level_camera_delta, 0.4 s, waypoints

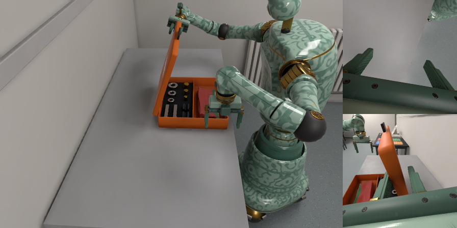R 4 531 1326, -22 13 -97, -94 -28 18, 35. L 178 680 782, 0 100 0, 100 0 -7, 109. Base. Camera 861, -2 62 78, 100 2 0

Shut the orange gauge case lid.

R520507500503495508500 L500500500500500500500
